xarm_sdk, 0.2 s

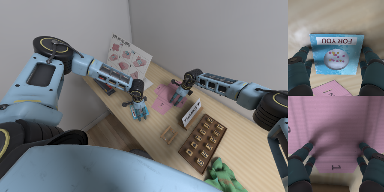R 559 -82 15, 4 10 -99, 93 -36 0, 99, tips 19 -57 131, 19 58 131, -19 58 131, -19 -58 131. L 386 144 13, 0 -1 -100, 79 62 0, 112, tips 19 66 131, 19 -66 131, -19 -66 131, -19 66 131. Base. Camera 122 23 587, 54 18 -82, 31 -95 0
right.set_servo_cartesian([558.7, -82.2, 15.5, 179.9, -6.2, 69.1])
right.set_gripper_position(753)
right.move_thumb(18.6, -57.4, 131.3)
right.move_index(18.6, 57.7, 131.2)
right.move_middle(-18.6, 58.0, 131.0)
right.move_ring(-18.6, -57.9, 131.0)
left.set_servo_cartesian([386.3, 143.6, 13.4, -179.8, 0.3, 128.3])
left.set_gripper_position(850)
left.move_thumb(18.6, 66.2, 131.0)
left.move_index(18.6, -66.1, 131.0)
left.move_middle(-18.6, -66.1, 131.0)
left.move_ring(-18.6, 66.2, 131.0)
base.move(0.0, 0.0, 0.0)

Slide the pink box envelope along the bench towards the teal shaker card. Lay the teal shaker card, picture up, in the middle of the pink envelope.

right.set_servo_cartesian([558.6, -82.4, 13.2, 179.9, -6.2, 69.1])
right.set_gripper_position(758)
right.move_thumb(18.6, -57.6, 131.3)
right.move_index(18.6, 58.2, 131.1)
right.move_middle(-18.6, 58.2, 131.1)
right.move_ring(-18.6, -58.2, 131.1)
left.set_servo_cartesian([386.9, 143.7, 12.8, -179.8, 0.2, 128.3])
left.move_thumb(18.6, 63.2, 131.0)
left.move_index(18.6, -63.1, 131.0)
left.move_middle(-18.6, -63.1, 131.0)
left.move_ring(-18.6, 63.2, 131.0)
base.move(-0.2, 0.2, 0.0)
